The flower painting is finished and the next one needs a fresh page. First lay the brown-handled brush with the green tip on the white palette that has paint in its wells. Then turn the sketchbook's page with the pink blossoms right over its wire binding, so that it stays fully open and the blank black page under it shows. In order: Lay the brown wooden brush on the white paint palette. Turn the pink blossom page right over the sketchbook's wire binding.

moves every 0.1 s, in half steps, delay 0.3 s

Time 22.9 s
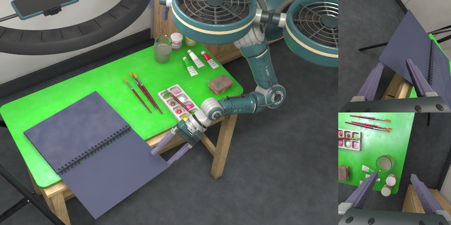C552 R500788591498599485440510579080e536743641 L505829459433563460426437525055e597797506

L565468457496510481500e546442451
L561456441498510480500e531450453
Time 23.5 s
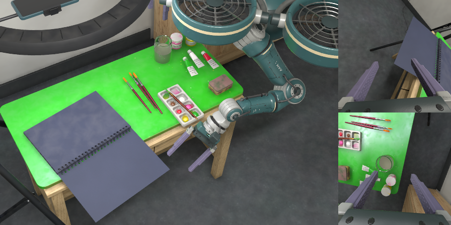C552 R500788591498599485440511579080e536743641 L523822450439571464421447530080e609783497

hold
hold
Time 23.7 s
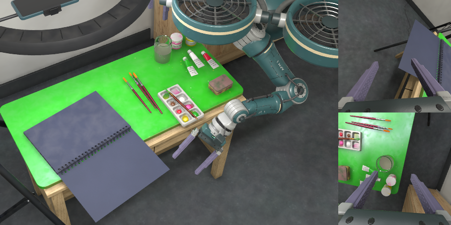C552 R500788591498599485440511579080e536743641 L526818446441573465420450532080e608783495

R500500500
hold
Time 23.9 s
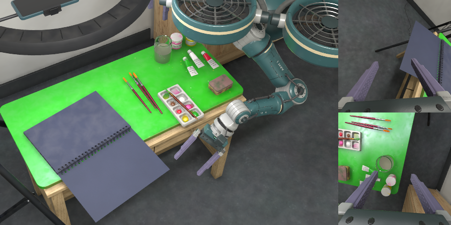C552 R500788591498599485440510579080e536743641 L526818446441573465419451533080e608783495

hold
hold
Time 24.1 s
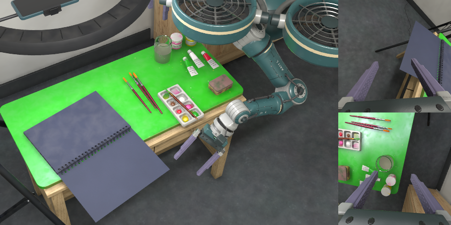C552 R500788591498599485440510579080e536743641 L526818446441573465419451533080e608783495

hold
hold
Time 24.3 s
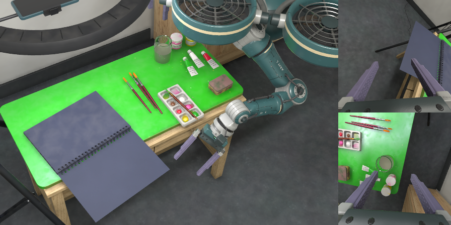C552 R500788591498599485440510579080e536743641 L526818446441573465419451533080e608783495

hold
hold
